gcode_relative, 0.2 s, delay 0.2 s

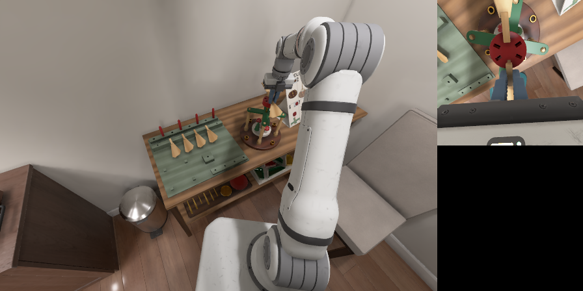R 664 -6 278, 0 0 -100, 13 -99 0, 9. Camera -2 159 776, 61 7 -79, 12 -99 0

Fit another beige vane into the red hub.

G91 G1 X-0.1 Y0.0 Z-4.7 A0.0 B0.0 C0.0 S0.0
